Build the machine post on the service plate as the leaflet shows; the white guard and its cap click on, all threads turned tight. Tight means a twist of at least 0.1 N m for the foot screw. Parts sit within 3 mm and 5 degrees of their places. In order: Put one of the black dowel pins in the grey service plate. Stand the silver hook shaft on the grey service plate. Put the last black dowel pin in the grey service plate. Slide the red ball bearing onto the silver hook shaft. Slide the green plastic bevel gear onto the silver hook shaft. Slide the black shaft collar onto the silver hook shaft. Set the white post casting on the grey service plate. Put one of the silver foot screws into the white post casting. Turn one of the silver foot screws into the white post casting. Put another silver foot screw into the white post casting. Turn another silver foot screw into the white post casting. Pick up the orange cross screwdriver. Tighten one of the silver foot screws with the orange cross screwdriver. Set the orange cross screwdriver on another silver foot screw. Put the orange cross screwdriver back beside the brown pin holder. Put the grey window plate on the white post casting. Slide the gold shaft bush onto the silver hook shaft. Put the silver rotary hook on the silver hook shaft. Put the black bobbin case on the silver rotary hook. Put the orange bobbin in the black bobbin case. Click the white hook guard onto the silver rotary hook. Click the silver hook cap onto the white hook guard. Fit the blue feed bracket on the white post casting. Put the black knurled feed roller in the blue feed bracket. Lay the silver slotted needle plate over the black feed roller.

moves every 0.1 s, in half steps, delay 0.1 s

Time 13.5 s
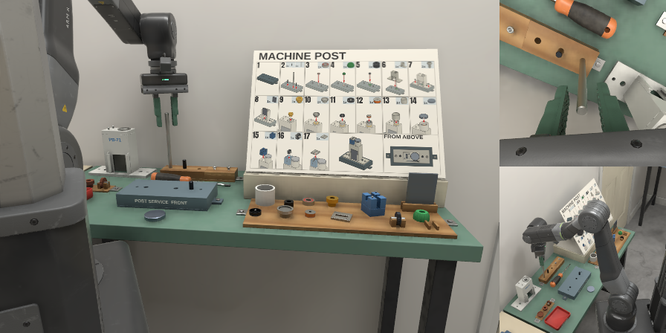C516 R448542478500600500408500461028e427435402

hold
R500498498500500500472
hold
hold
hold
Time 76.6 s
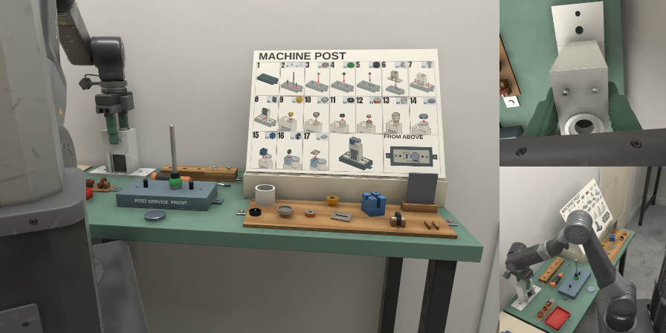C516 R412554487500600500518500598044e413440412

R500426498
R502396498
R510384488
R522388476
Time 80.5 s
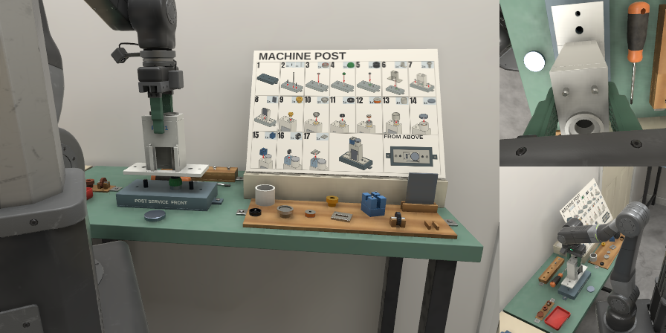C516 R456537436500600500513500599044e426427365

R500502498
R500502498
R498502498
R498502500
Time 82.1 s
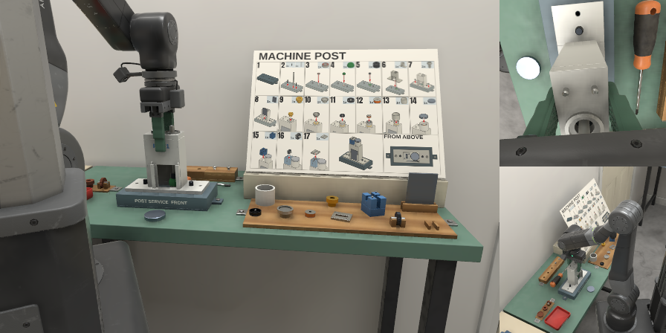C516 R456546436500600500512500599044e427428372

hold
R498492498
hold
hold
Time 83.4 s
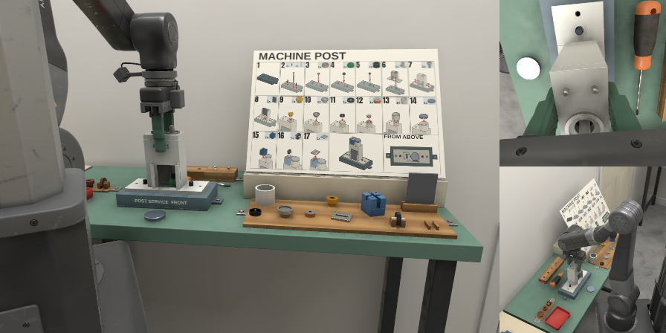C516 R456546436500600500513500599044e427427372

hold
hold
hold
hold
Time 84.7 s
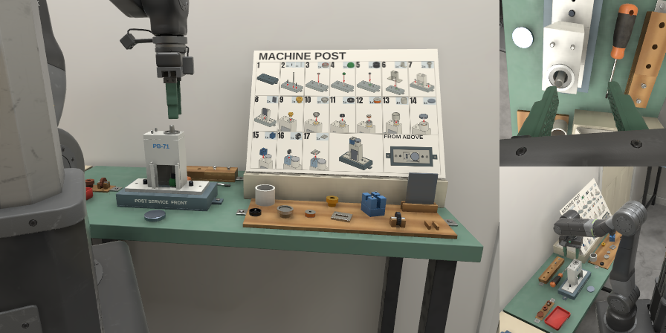C516 R464532445500600500479500598031e429428376

R541542552500434498500
R539540548500434498500
R537540549500434500500
R539540550500434500500
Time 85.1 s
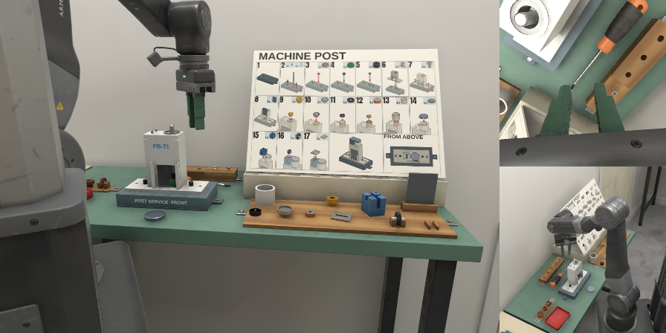C516 R473541457500600499435500576023e435432392

R541542552502434500500
R544546553502434500500
R544550555502436500500
R539554548500446498500
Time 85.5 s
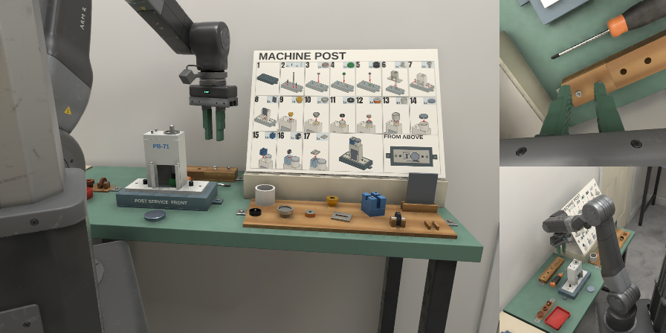C516 R482551468499600500407500537023e443438408

R528556536500458498500
R516548520502476500500
R505536505502492500500
R500518498
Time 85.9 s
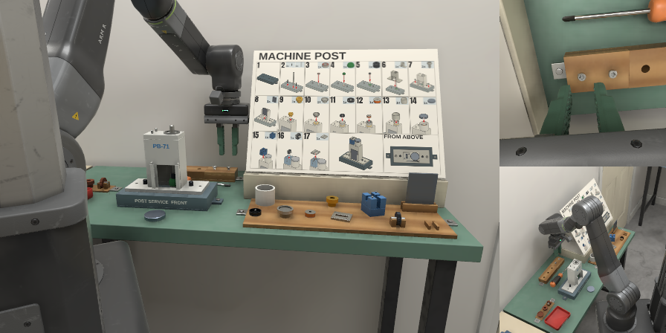C516 R488562475500600500401500512023e447444417

hold
hold
hold
hold
R500512498
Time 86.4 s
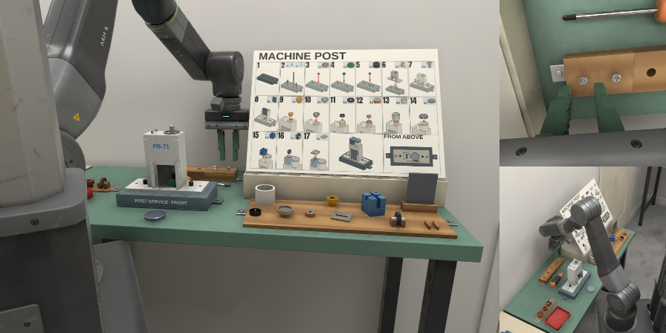C516 R488563475500600500401500512023e447444417

R500524498502500500500
R500526498
R500518498
R500510498
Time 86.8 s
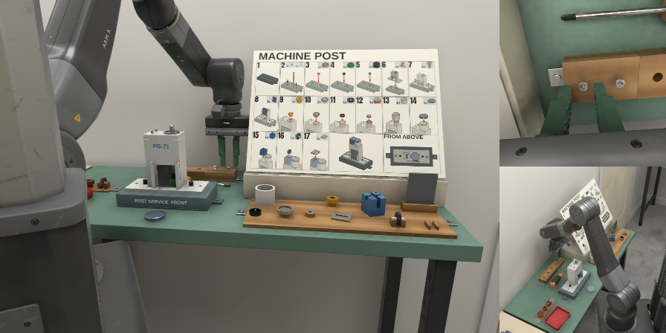C516 R488568475500600501401500512023e448446420

hold
R498498498
R498498498500500498477
hold
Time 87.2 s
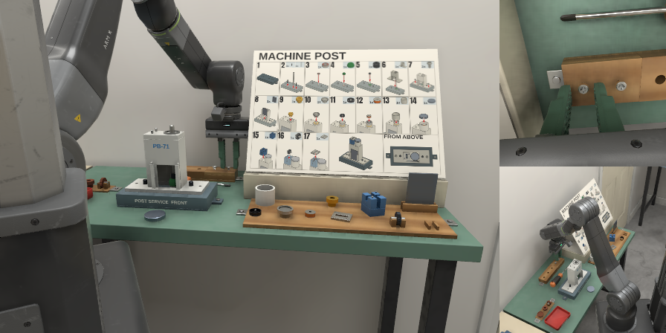C516 R488569475501600500401500512023e448446420

hold
R500498498
hold
hold
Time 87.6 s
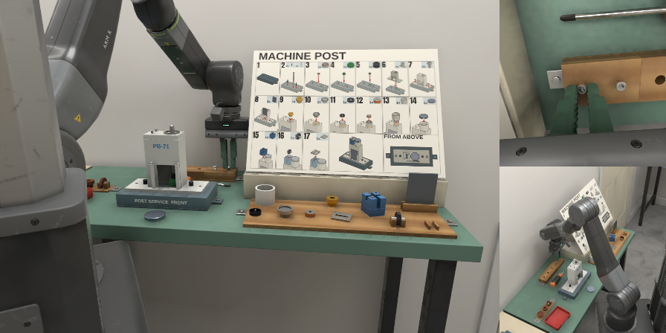C516 R488569475501600500401501512010e448446420

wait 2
R500484498
R500466498
R497444496
R497430496
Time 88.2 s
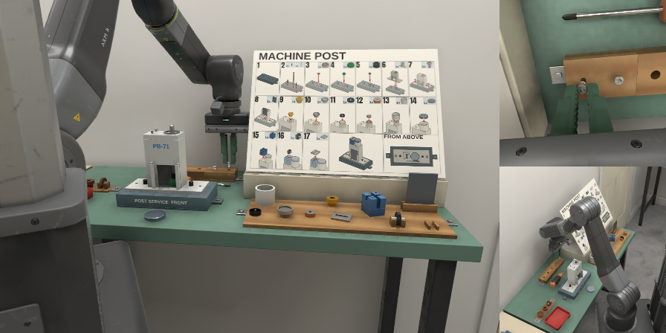C516 R488563475501600500401501512010e447444417

R498410498
R500396498
R499390496
R499390496
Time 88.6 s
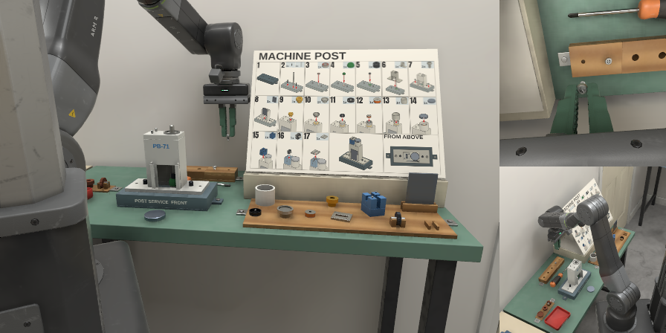C516 R488542475501600501401501512010e443438407

R498390498500508502500
R498388498500518502500
R497388496500530500500
R499398492500542500500
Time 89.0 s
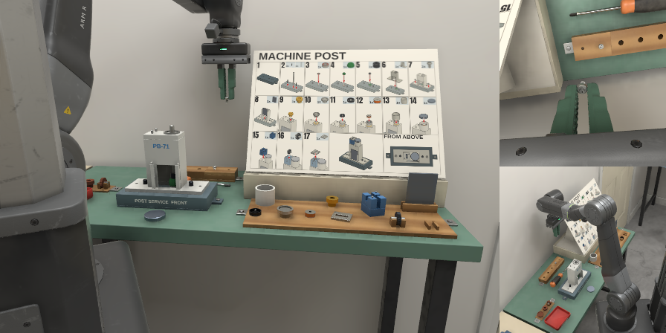C516 R488518475501600501403500525010e440434398

R497440470500552500500
R497490444500558500500
R497540432500562500500
R497572432500566500500
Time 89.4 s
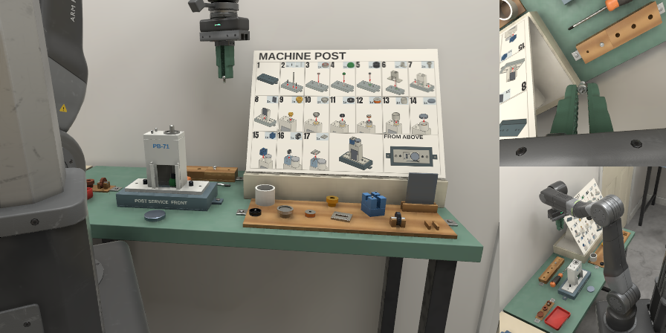C516 R487514465501600501421500562010e437431390

R497588432500568500500
R497588432500568500500
R495586432500566500500
R497586432500566500500
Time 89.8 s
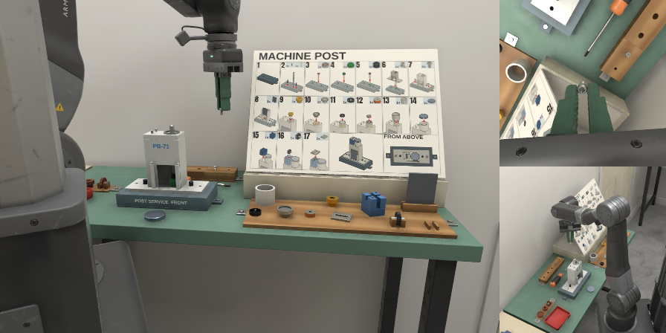C516 R487533451501600500461500592010e437430386

R497586432500562500500
R497584434500554500500
R496578440500544500500
R495568448500536500500
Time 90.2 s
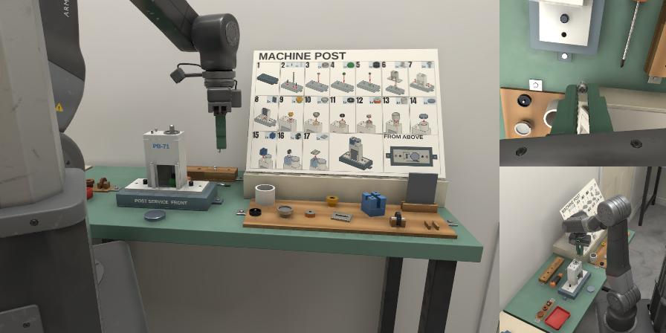C516 R486551437500600500500500600010e439431386

R498552462500524498500
R498536478500512498500
R498518490500504500500
hold
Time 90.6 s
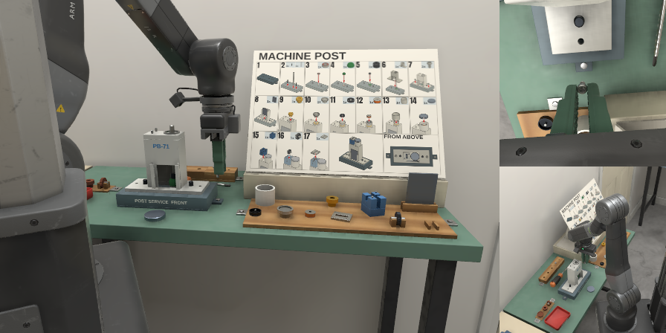C516 R486560431501600500512500599010e441432389

hold
hold
hold
R486502502500488500500
R473504507500476500500
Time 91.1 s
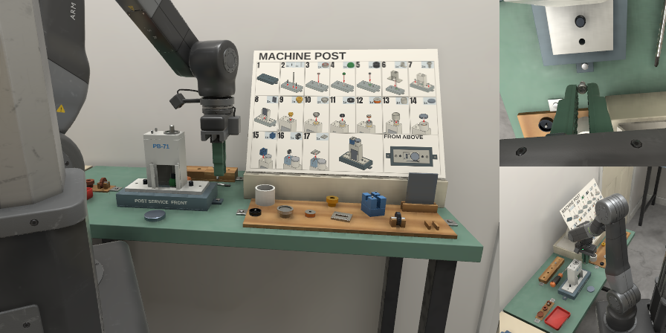C516 R485560432501600500509500600010e441431389

R465506508500462500500
R463508508500454500500
R465512508500456500500
R473514507500466500500
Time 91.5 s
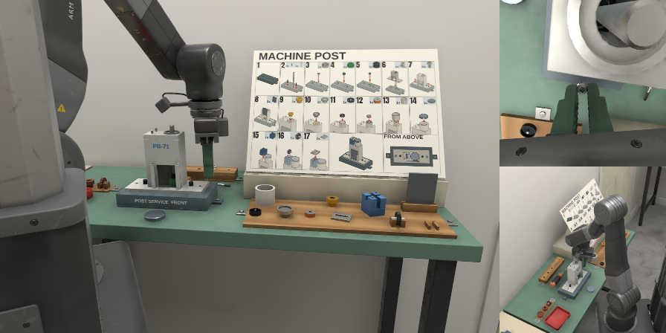C516 R478562434501600500479500598010e438431390

R484514503500482500500
R494514499
R498512498
R500510500
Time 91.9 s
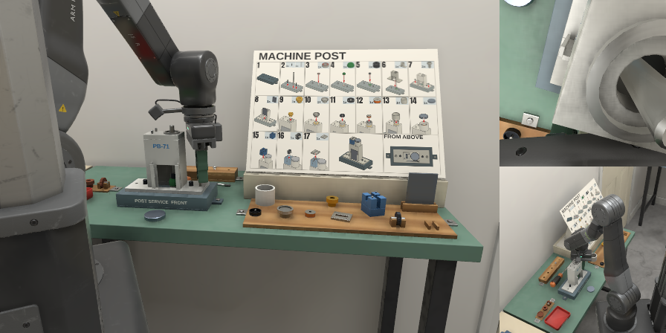C516 R476565434501600500471500596010e439432392

R500510500
R500510500
hold
R498504500502500500500
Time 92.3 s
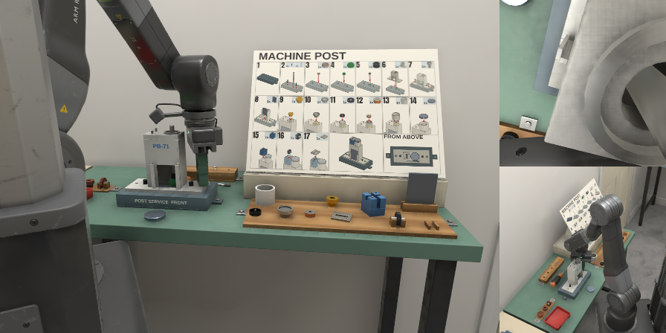C516 R476566434501600500471500596010e439433394

hold
hold
R500504498500530500500
R499504496500562500500
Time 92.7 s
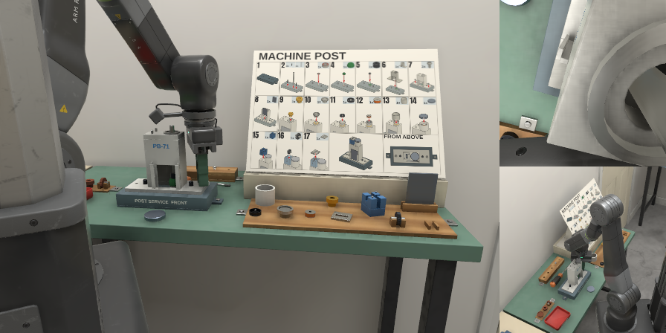C516 R476566434501600500479500598010e439433394

R499504496500576500500
R497504496502576500500
R497504496502576500500
R497504496500572500510
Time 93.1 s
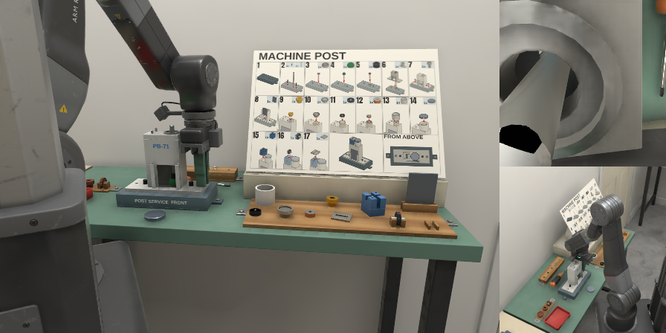C516 R476566433501600500533499594010e439432393

R498504498500548500505
hold
hold
R498502498500496500500
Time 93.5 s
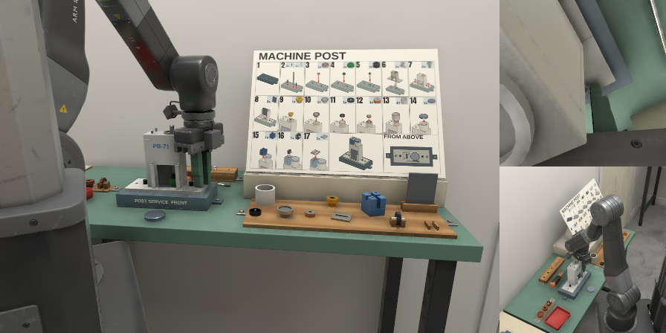C516 R476567433501600500552499585015e439433394

R494498501500476500500
R490498504500456500500
R489498504500446500500
R490498500500448500500
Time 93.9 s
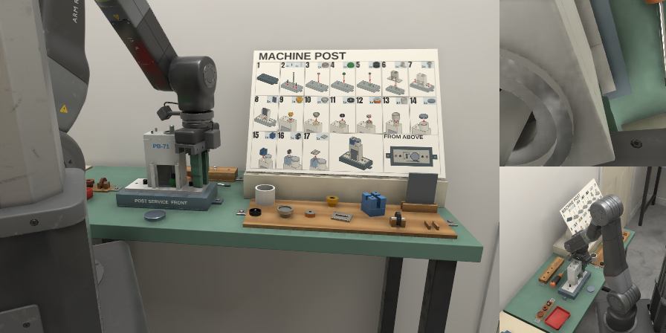C516 R474567434501600500527500596015e439432394

R491498493500466500500
R498500486
R518500487
R536500488
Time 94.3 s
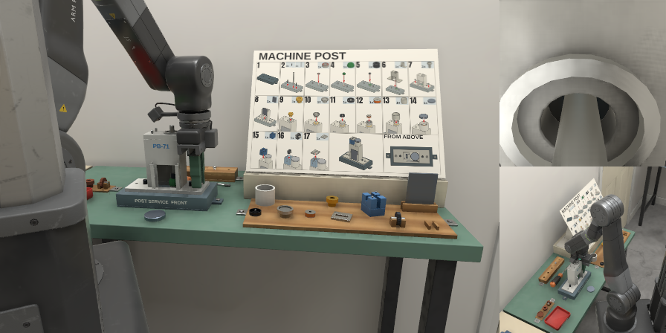C516 R475567433501600501512499599016e439432393

R533500501
R513498514
R481498519
R459500509
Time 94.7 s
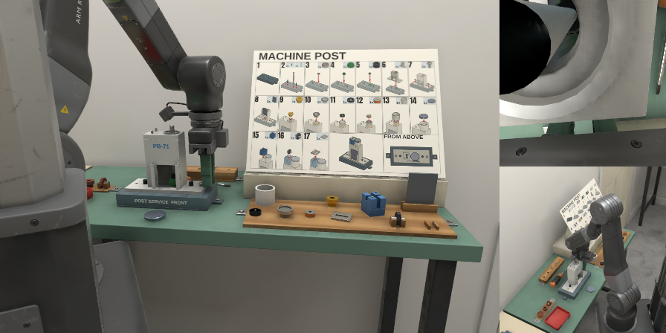C516 R478566435501600500512500599016e440433395

R460500491
R477500486
R515500481
R538500487
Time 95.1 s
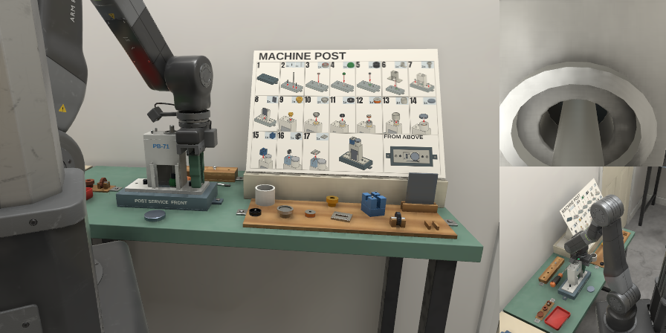C516 R475566433501600501512499599016e439432393

R533500501498500500497
R511500514498500500500
R481500519
R461500509
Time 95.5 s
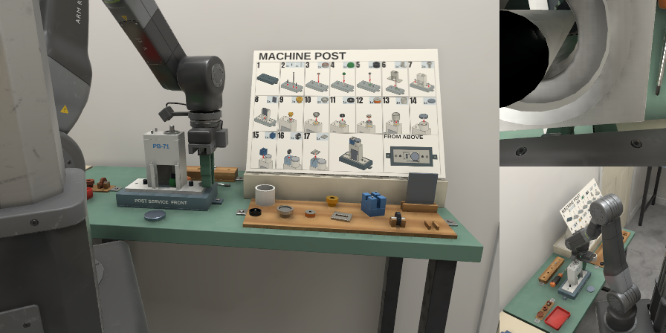C516 R479567435501600500512500599014e441433395

R460500493
R466500481
R509500482
R536502486
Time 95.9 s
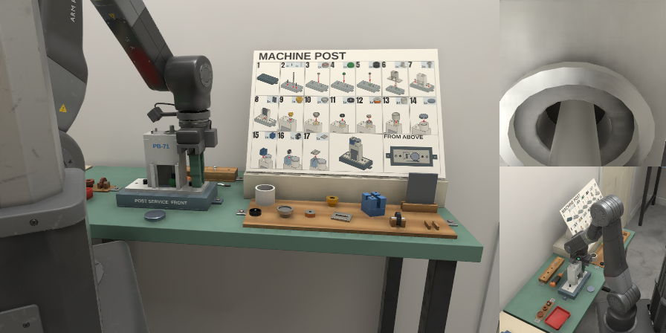C516 R474566433501600501512499599014e438432393

R532500499
R512500512
R483500519
R461500509
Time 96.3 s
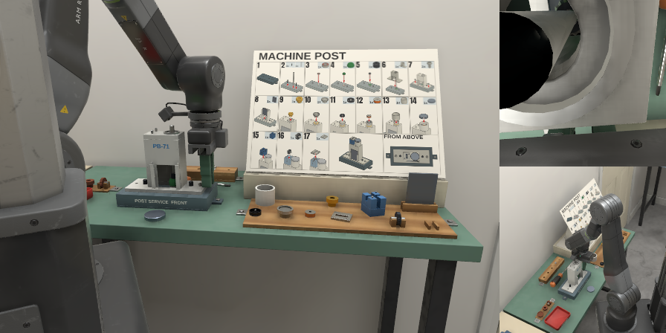C516 R478567435501600500512500599014e441433395

R460500493
R464500482
R507500483
R538500485
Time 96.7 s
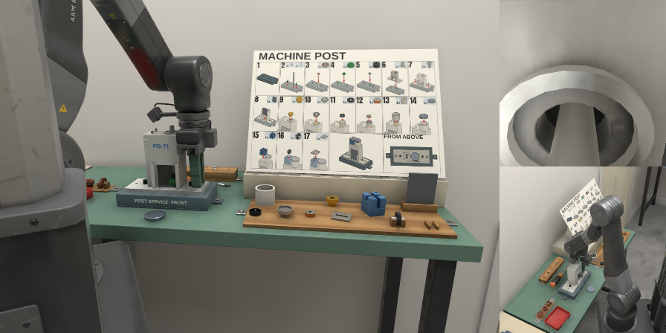C516 R474567433501600501512499599014e438432393

R534500498
R512500512
R483500519
R461500509
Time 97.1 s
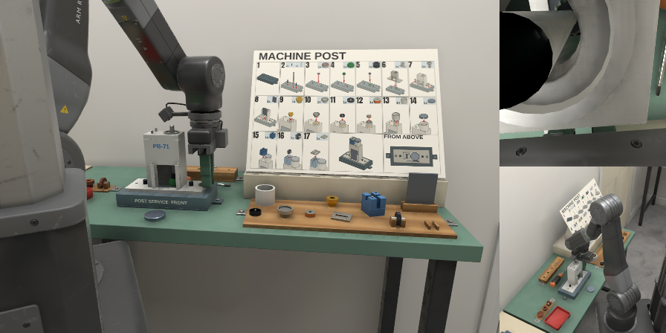C516 R479567435501600500512500599014e441433395

R458500493
R466500481
R511500482
R538502485
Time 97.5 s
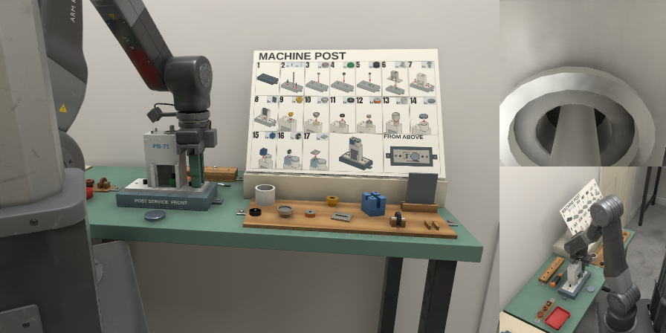C516 R474567433501600501512499599014e438432393

R532502499
R512500512
R483500519
R461500509
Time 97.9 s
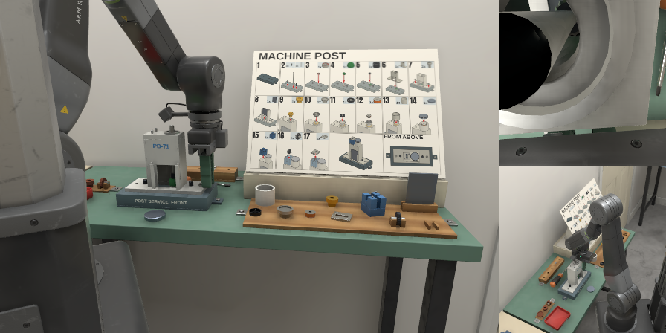C516 R479567435501600500512500599014e441433395

R458500491
R464500482
R509500484
R538500485
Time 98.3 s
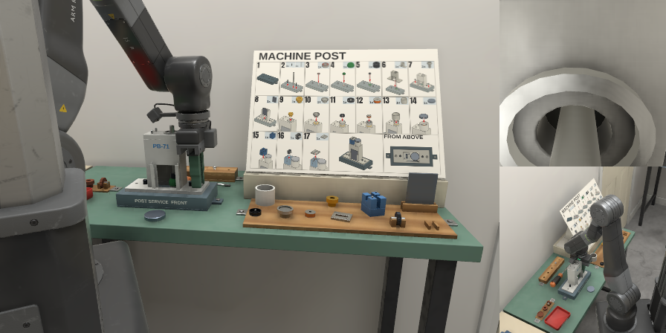C516 R474567433502600501512499599014e438432393

R534500498
R512500512
R483500519
R461500511
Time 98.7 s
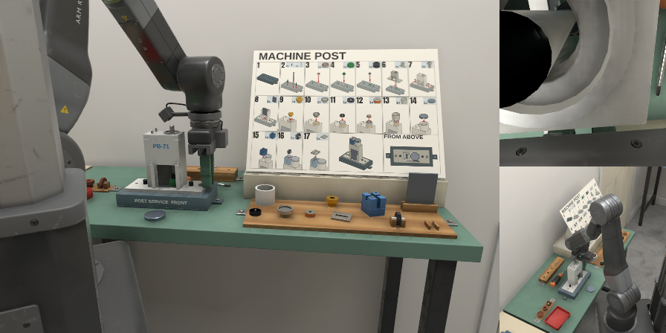C516 R479567435501600500512500599014e441433395

R460500505
hold
hold
hold
